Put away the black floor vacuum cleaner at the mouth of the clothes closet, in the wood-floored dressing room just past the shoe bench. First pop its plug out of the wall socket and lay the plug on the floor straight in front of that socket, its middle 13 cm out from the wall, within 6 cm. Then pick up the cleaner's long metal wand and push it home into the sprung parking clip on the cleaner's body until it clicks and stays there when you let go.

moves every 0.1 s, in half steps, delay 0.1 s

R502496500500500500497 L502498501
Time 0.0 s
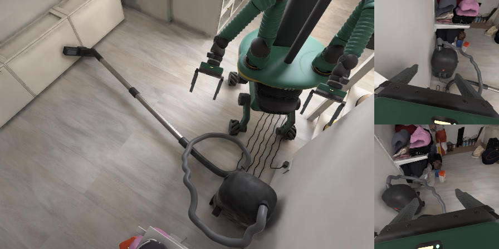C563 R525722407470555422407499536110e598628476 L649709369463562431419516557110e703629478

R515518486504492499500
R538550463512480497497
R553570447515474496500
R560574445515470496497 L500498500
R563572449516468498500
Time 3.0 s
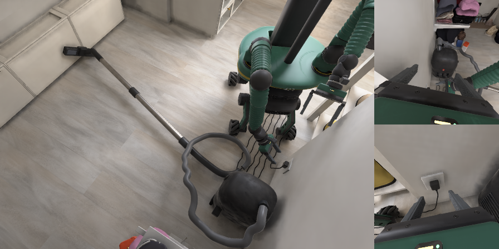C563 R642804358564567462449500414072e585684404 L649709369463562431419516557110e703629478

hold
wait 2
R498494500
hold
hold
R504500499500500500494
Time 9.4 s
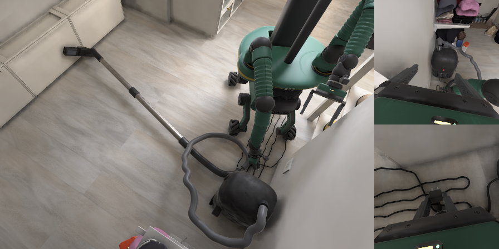C563 R631864363530593480449498414037e603727402 L649709369463562431419516557110e703629478

hold
R500488500500500498507
R500452500499500496500
R501410498496500493508e455418487
R499392504496502491500e462400489
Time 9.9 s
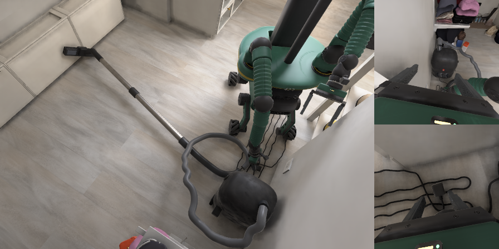C563 R631861364533593480449500414068e600724401 L649709369463562431419516557110e703629478

R495394514496504491504
R488400524494508491500
R479404532493514489504
R467410541493518487500
R461414547491522488504
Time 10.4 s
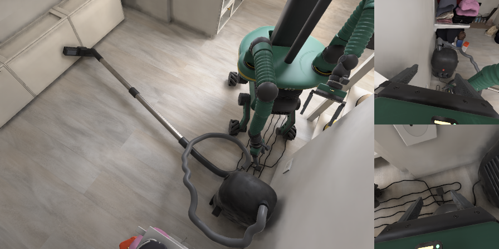C563 R628834368538588473443499418084e596697400 L649709369463562431419516557110e703628478

R458416552491524488500
R461422547491522490500
R474450529496514493500
hold
R499496502
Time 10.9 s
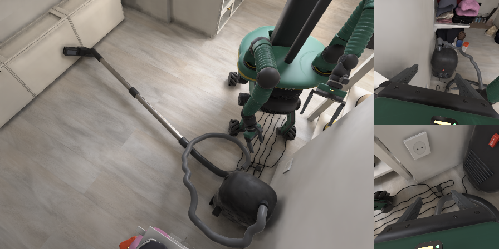C563 R618815379540582459429499430088e591680404 L649709369463562431419516557110e703628478

hold
B499499500
B495494496
B488484490
B480473484
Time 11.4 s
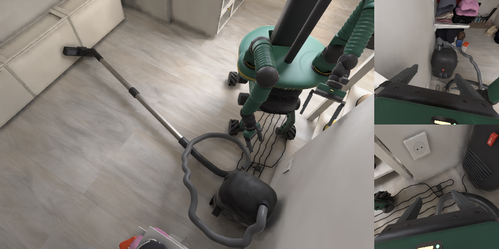C563 R617815380540582459428500430088e589680406 L648709370463562431420515557110e702628478

B473464478
B467458474
B464455472
L499494502 B464455471
B466457472
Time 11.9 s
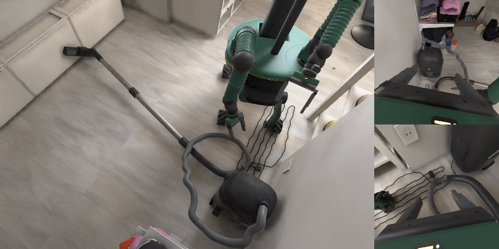C563 R589814401536582456423500437088e564680429 L619709388457562434425516564110e683628492

B470462476
B476470481
B484480487
B492490493
B497493494
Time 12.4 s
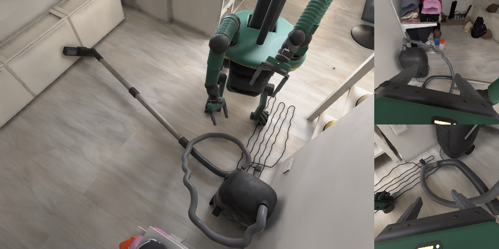C563 R565814424533582453418500443088e542680453 L593709408452562438430516570110e666628506

B498486488
B496473479
B494460470
B492451462
B491445456
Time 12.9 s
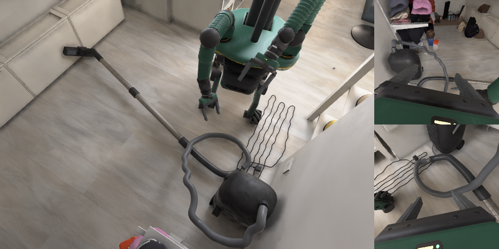C563 R548814433529582451414500449088e527680464 L576709415448562442435515575110e654628508

B490442452
B489440450
B488441451
B489444454
B491450459
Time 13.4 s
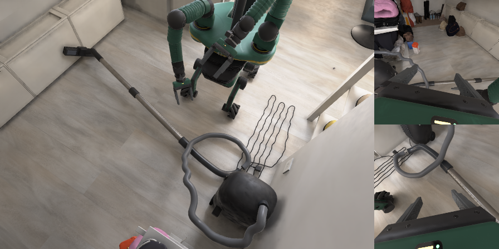C563 R503815463520582446406500465088e488680497 L526709440438562452450516585110e621628517

B493459466
B495469475
B497481485
hold
hold
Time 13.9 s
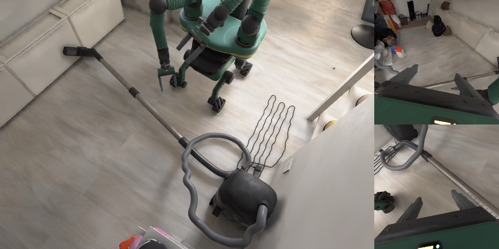C563 R478815486514582444403500476088e467680521 L498709461433562459460516590110e602628526

hold
hold
hold
hold
hold
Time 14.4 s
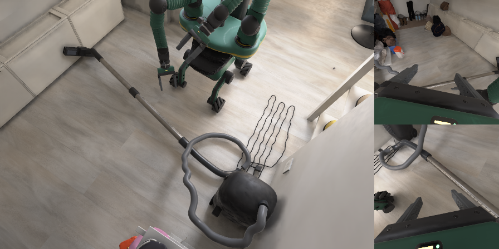C563 R478814486514582445403500476088e467680521 L499709461433562459460516590110e601628526

hold
R500502500 L502502501e500506498
R500516500e500520500 L502516501e500520498
R500532500e500536500 L500532500e498534499
R500540500e500542500 L500540500e498542499
R500536500e500540500 L502536500e500542502
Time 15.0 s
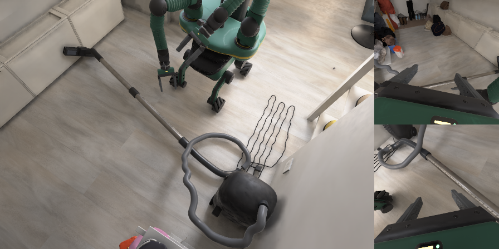C563 R478819486514582445403500476088e467685521 L499713461433562459460516590110e601632526

R502524500e500528502 L502524500e500530502
Re500512500
L500498502
hold
hold
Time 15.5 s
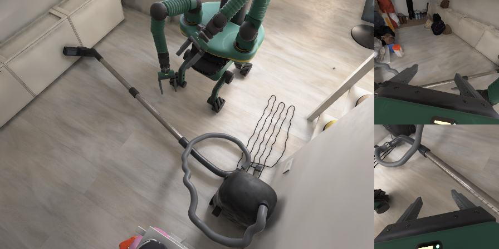C563 R478824485513582445403500476088e467690521 L499719461433562459460516590110e601638526

hold
R500498502
R504504507504498499500
R511520518512494497500
R517536533524488496500
R517552551534484497500e509518485
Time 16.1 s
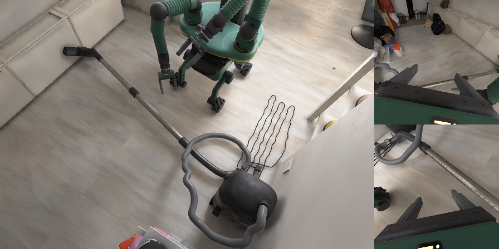C563 R479827487515584448403502474088e467691521 L499719461433562459460516590110e601638526

R505562569544482503500e517526477
R480566584551480512500e515530478
R448562588554480523500e515532478
R411552581553480538500e517536479
R376536563548480552500e519536477
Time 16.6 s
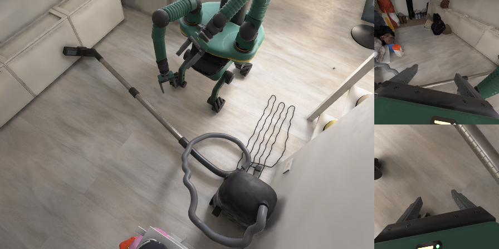C563 R476844506514598488408508461088e470698516 L499719461433562459460516590110e601638526

R352514536537482563500e523538476
R344492503526484570500e523536478
R346472469512482571500e524534479
R365458450502484565500e524530481
R393452439494486557500e521528484
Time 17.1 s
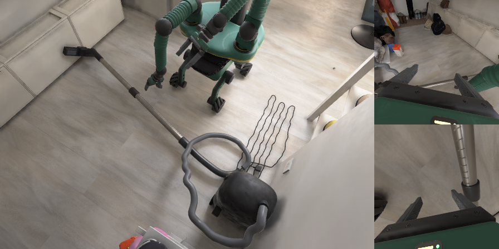C563 R438847512459590515421473445088e474708511 L499719461433562459460516590110e601638526

R424456445491488544500e517522487
R453466461491490529500e511512493
R478482479496494516500
R494492493
hold
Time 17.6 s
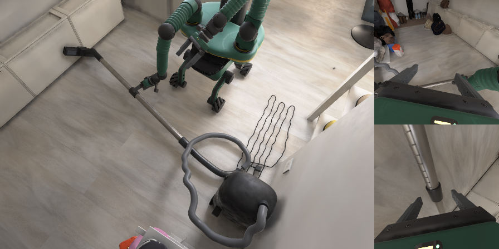C563 R420838500431572505440446441088e477712509 L499719461433562459460516590110e601638526

hold
hold
hold
L500500498498502499500
L497502495493506496500
L492504492488510493500
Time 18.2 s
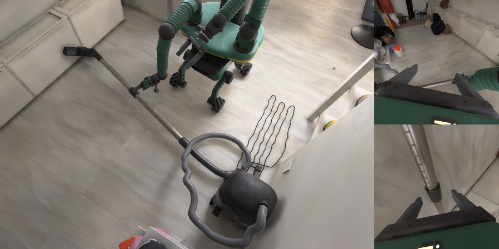C563 R420838500430572505440446441088e478712509 L498719460433562459461517590110e601638526

L486508487483512490500
L483512482480516487500
L480516478475520484500
L478520477470524481500
L474524472465528478500
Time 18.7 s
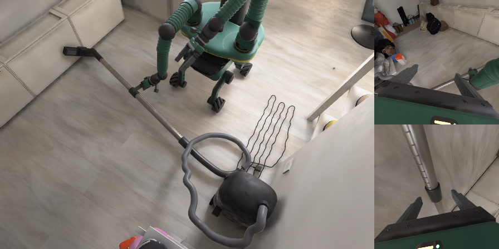C563 R420838500430572505440446441088e478712509 L494723455435563458479538590110e595638521

L471530468462530475500
L467536469460534471500
L467542467455536468500
L466550463452540467500
L466556463450542465500e435524447
